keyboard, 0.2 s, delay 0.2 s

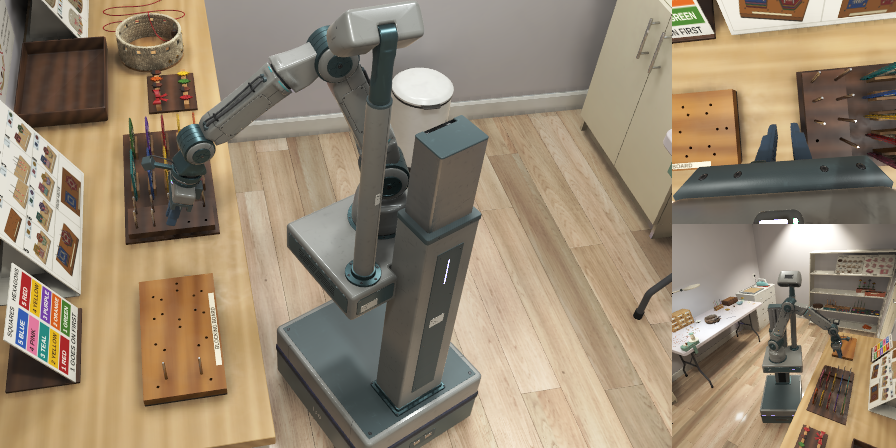R -334 1343 1325, -33 94 -6, -19 0 98, 18. Base. Camera 1458, 3 71 70, 100 -4 0

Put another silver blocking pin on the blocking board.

> a3 f9 w14
